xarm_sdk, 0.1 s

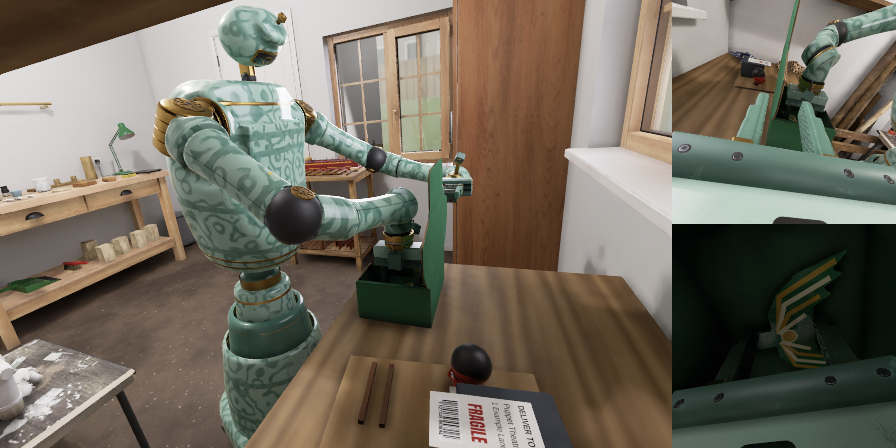R 449 -59 15, 0 0 -100, 100 -5 0, 63. L 543 174 194, -4 -100 0, -100 4 1, 35. Base. Camera 603 -768 427, -38 88 -30, 93 36 -11
right.set_servo_cartesian([449.2, -59.4, 14.9, 179.8, 0.3, 87.2])
right.set_gripper_position(485)
left.set_servo_cartesian([543.2, 173.6, 194.1, 70.9, -89.6, 16.6])
left.set_gripper_position(270)
base.move(0.0, 0.0, 0.0)

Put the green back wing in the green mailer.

right.set_servo_cartesian([448.5, -59.2, 10.2, 179.4, 0.4, 87.1])
right.set_gripper_position(408)
left.set_servo_cartesian([544.1, 173.5, 193.5, 71.4, -89.5, 16.2])
base.move(-0.1, 0.2, 0.0)
